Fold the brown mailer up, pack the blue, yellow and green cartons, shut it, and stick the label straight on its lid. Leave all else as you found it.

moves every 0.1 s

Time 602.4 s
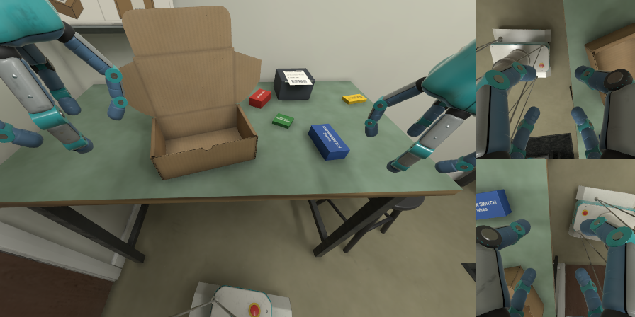C548 R559540293499600509429505430074t500456623i544500623m500544623r456500623e627466264 L459528287498600502438497579060t500537623i536500623m500463623r463500623e388470295 E508548

R539490467497506500500t500493500i508500500m500508500r492500500
R539490467498505500500t500498500i501500500m500501500r499500500 L500499500
R538490467498505500500t500493500i508500500m500508500r492500500
R537491468497505500500t500497500i501500500m500501500r499500500
R531492474497504500500t500494500i506500500m500506500r494500500 L500499499
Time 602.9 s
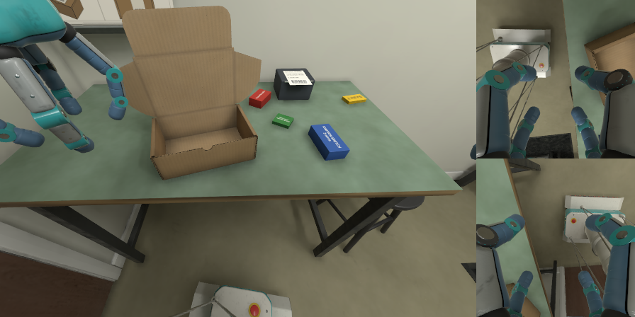C548 R581536275499600505422503437088t500449623i550500624m500550623r450500623e642457238 L459528287498600502438497579060t500537623i536500623m500463623r463500623e388470295 E508548

R522494482498503500500t500497500r496500500
R512496490
R504498496
hold
hold
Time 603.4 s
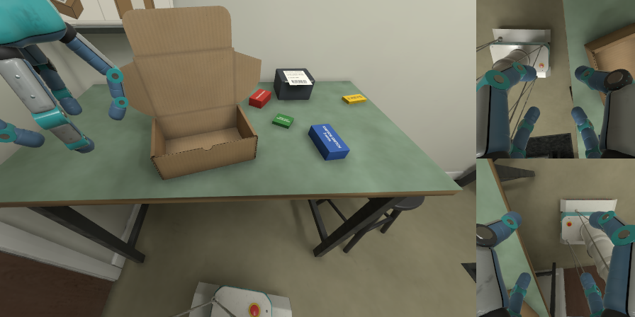C548 R589534268499600502420501440096t500445623i554500623m500555623r445500623e645453229 L459528287498600502438497579060t500537623i536500623m500463623r463500623e388470295 E508548

hold
hold
hold
R501498499 L501498498
hold
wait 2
